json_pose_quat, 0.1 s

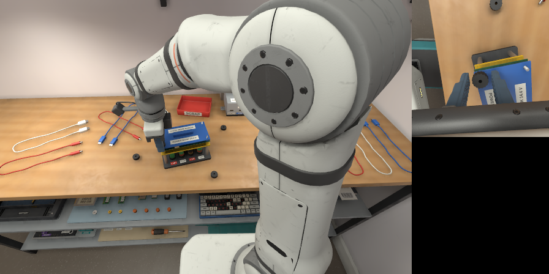R 394 287 119, 1 1 -100, 99 12 1, 33. Base. Camera 2 149 582, 67 -1 -74, -1 -100 0
{"arm": {"position": [0.394, 0.287, 0.119], "rotation": [0.000, 0.664, 0.748, 0.005], "gripper": 0.033}, "base": [0.000, 0.000, 0.000]}

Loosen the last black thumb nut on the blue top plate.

{"arm": {"rotation": [-0.001, 0.835, 0.551, 0.002]}}
